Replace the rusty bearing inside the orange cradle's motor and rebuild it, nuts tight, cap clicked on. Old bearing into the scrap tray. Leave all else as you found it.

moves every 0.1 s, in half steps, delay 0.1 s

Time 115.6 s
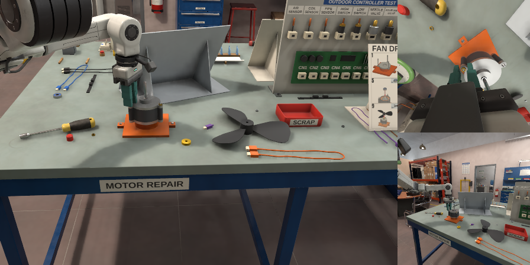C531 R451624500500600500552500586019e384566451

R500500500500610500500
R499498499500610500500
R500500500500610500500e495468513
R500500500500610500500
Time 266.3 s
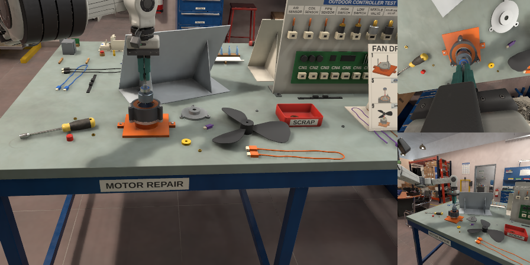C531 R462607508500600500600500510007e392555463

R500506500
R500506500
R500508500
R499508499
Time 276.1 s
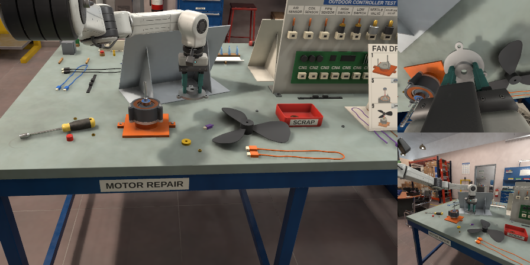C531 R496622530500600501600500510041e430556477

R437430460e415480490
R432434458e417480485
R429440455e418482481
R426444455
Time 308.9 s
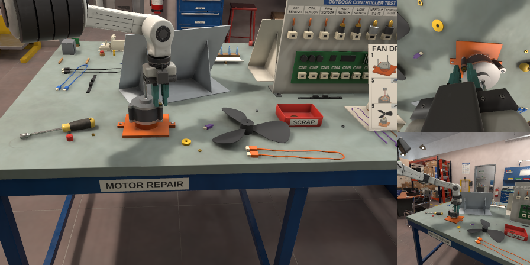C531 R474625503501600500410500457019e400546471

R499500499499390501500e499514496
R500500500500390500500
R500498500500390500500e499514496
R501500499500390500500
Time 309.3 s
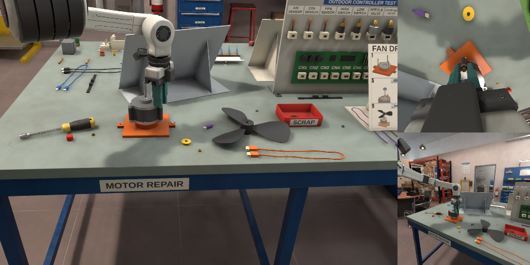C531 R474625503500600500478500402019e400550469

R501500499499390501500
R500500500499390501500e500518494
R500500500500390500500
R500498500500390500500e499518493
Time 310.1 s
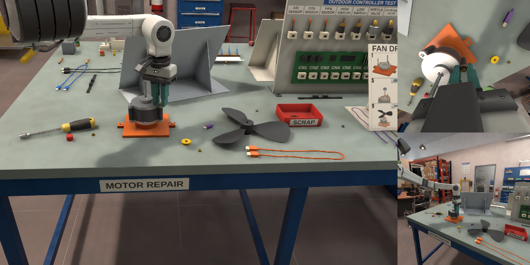C531 R474625503500600500598500482019e400560466

R500498500500390500500e503524492
R499500499500390500500
R500500500500390500500e507528490
R500500500499390499500
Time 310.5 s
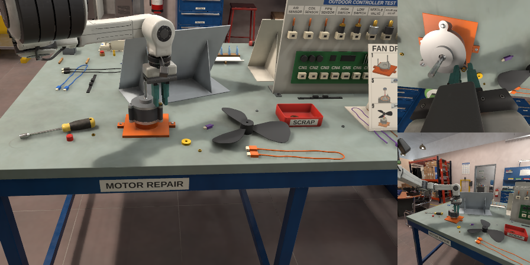C531 R474625503500600500581500559019e401566464

R500500500499390499500e507528487
R499500499499390501500
R501498499499398501500
R501500499500434500500e504518493
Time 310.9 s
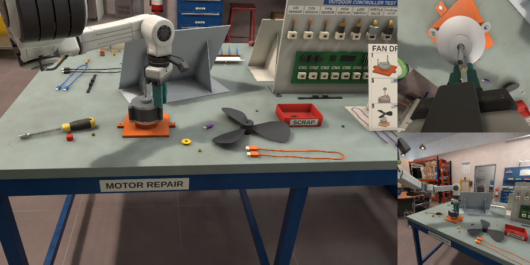C531 R474625503500600499514501599019e403572461

hold
hold
R500498500500500500500
hold
R500500500500500500481
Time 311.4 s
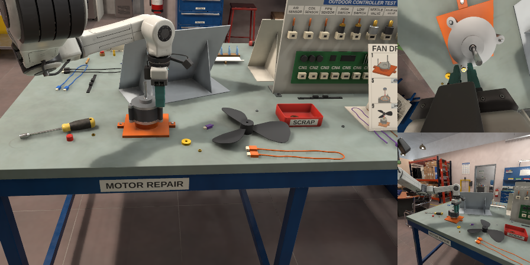C531 R474625503500600500494500600019e403573461

R500500500
R500498500
hold
R500498500501508501500
R500500500501544501500
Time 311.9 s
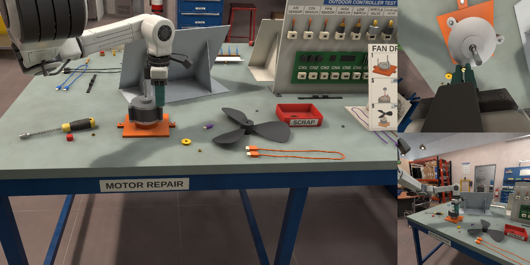C531 R474625503500600500495500600010e403573461

R500500500500586500500
R500500500500606500500e491468514
R500500500500610500500
R500500500500610500500e493466513
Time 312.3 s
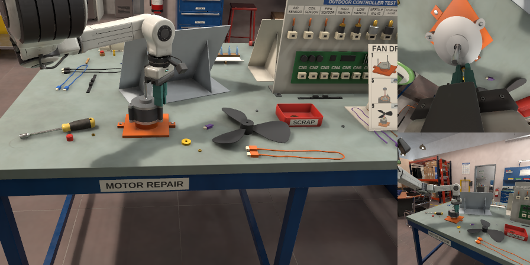C531 R474625503500600500562500579009e401567463

R500500500500610500500
R500500500500610500500e495468513
R501500501501610499500
R501500501501610499500
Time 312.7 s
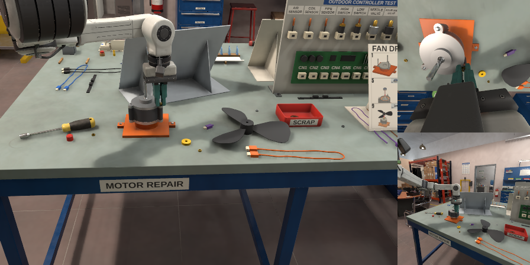C531 R474625503500600500599500510009e400561466

R501500501500610500500e498472510
R501500501501610501500
R501500501501610499500
R501500501501610499500e500476508
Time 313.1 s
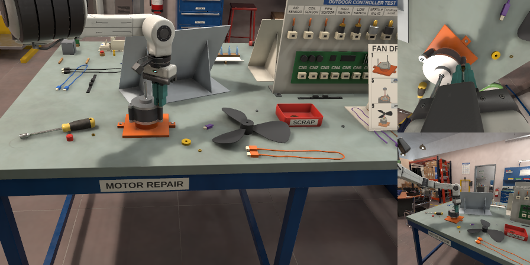C531 R474625503500600499576500435009e400556468

R501500501501610499500
R501500501503610500500
R501500501501610499500e503478509
R501500501500610500500
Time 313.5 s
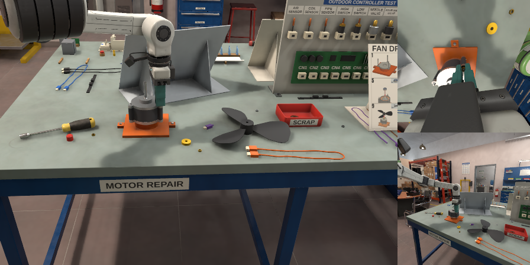C531 R474625503500600500507500400009e400551469

R501500501501610499500
R501500501501610499500e503482506
R500500500501610499500
R500500500503610500500
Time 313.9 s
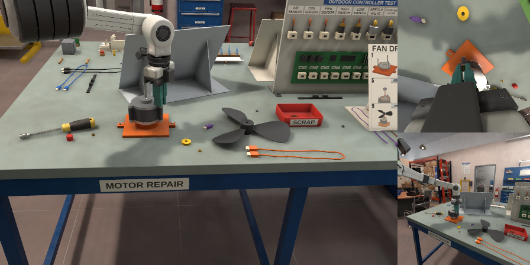C531 R474625503500600499440499420009e400548470

R500500500503610500500e503482506
R501500499500612500500
R501500499500612500500
R501500499500610500500e504488504
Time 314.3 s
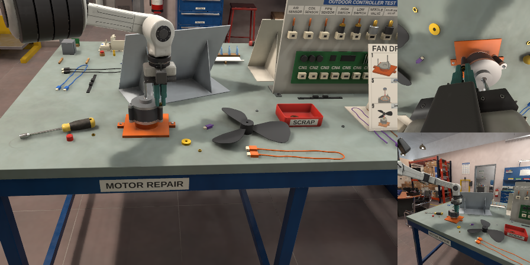C531 R474625503500600500401500488009e401544471

R500500500500602500510
R500500500500566500500
hold
hold
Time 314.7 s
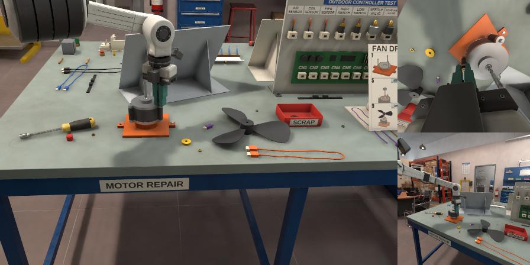C531 R474625503500600500411500546015e401543472

hold
hold
R500500500500492500500
R500500500500456500500e499504499
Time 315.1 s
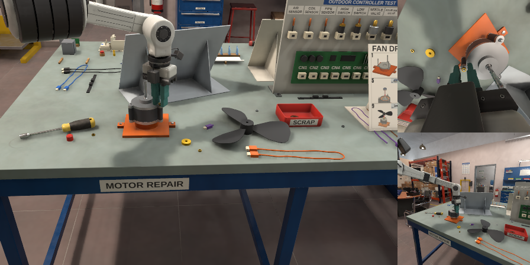C531 R474625503500600500410500544019e401543472

R500498500500416500500
R500498500500394500500e497508497
R500500500500390500500
R501500499500390500500
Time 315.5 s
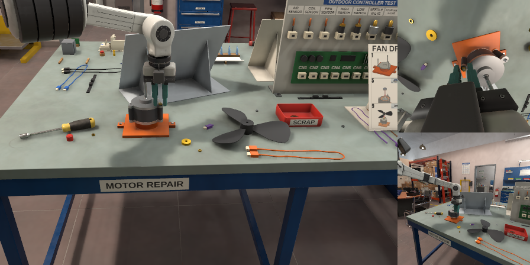C531 R474625503500600500401500486019e401544471

R501500499500390500500e500512497
R500498500500390500500
R499500499500390500500
R499500499500390500500e499516496
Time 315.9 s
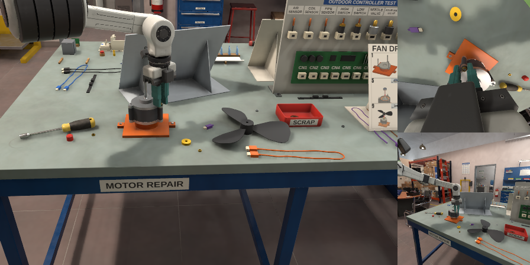C531 R474625503500600500450500413019e400548470

R500498500500390500500
R500500500499390501500e503514497
R501500499499390499500
R500498500500390500500
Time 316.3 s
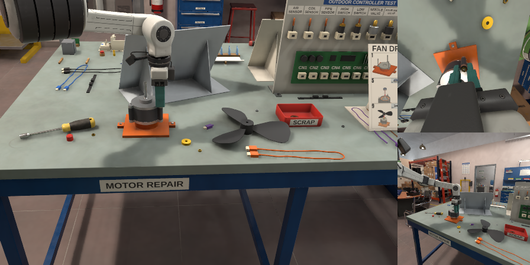C531 R474625503500600500518500402019e400551469

R500500500500390500500e500520494
R500500500499390501500
R500500500500390500500
R501500499500390500500e500522492
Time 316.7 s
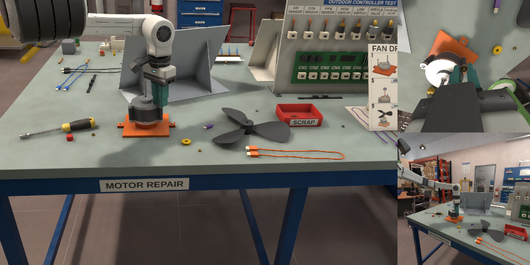C531 R474625503500600500589500454019e400557467

R501500499500390500500
R500498500500390500500
R500498500500390500500e502524490
R500500500500390500500
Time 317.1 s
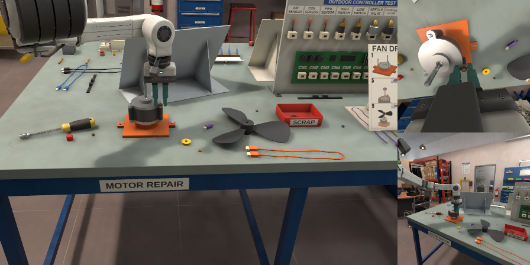C531 R474625503500600500595500532019e400562465

R500500500500390500500e504526490
R499500499500390500500
R499498499500390500500e506528489
R500500500500390500500
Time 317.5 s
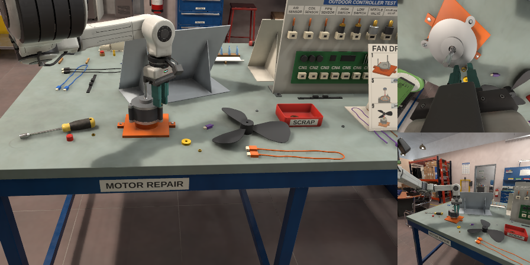C531 R474625503500600500543500590019e401568463

R500500500500396500500e509528489
R500500500500434500500
R500498500500476500500
hold
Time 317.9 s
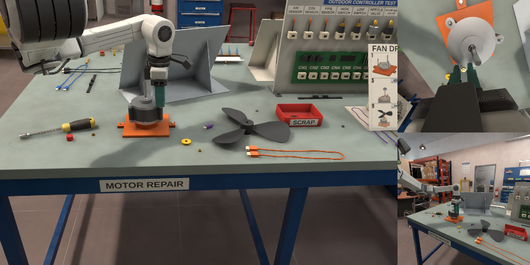C531 R474625503500600500495500600019e403572461

hold
R500500500500500500481
hold
hold
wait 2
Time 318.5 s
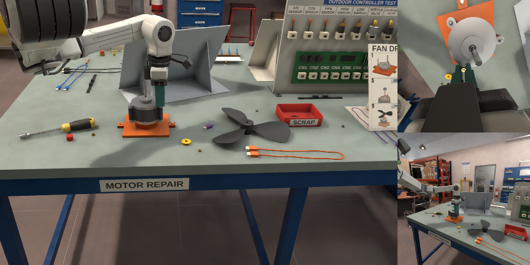C531 R474625503500600500495500600009e403572461

hold
R500500500500524500500
R500500500500568500500
R500500500501598499500e491468514
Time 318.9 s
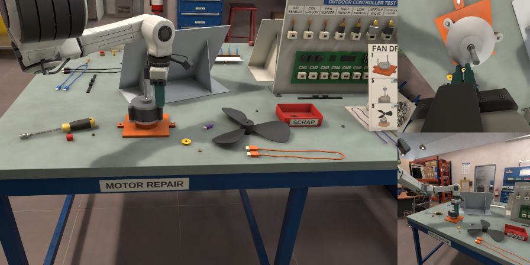C531 R474625503500600500517500599009e402571462

R500500500501608499500
R500500500500610500500
R500500500501610501500e495468513
R501500501501610501500
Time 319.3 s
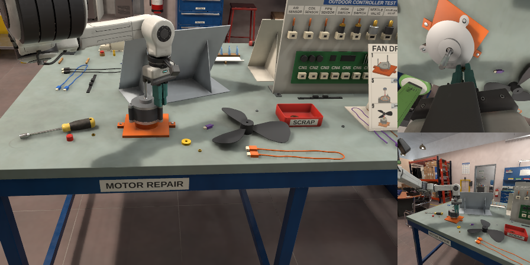C531 R474625503500600500582500557009e401564465

R500500500500610500500
R501500501500610500500e497472511
R500500500501610499500
R501500501501612499500e498472510
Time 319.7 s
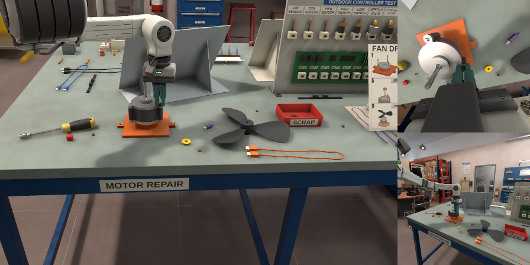C531 R474625503500600500598500480009e400558467

R501500501500612500500
R501500501500610500500
R501500501501610499500e500476508
R501500501501610499500
